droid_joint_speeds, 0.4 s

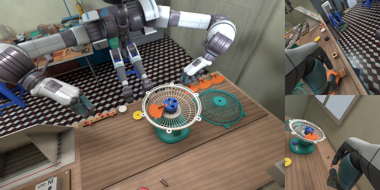R joints 146 68 -93 99 110 -58 -14, 776 -321 1061, 12 12 -98, 70 69 17, 4, tips 25 41 133, 27 76 135, 9 54 93. L joints 101 63 -59 112 108 -75 -45, 639 222 855, 1 0 -100, -1 100 0, 6, tips 24 -39 133, 27 -77 135, 9 -54 93. Torso joints 273. Base. Camera 1143 -180 1454, -67 14 -73, 35 93 -13

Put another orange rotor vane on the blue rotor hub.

[0.00, 0.00, 0.00, 0.00, 0.00, 0.00, 0.00, 0.97, 0.000, 0.000, 0.000, 0.000, 0.000, 0.000, 0.000, 0.000, 0.000, -0.08, -0.01, -0.02, -0.02, -0.04, 0.03, -0.06, 0.95, 0.000, 0.000, 0.000, 0.000, 0.000, 0.000, 0.000, 0.000, 0.000, 0.000, 0.000, 0.000, 0.000]
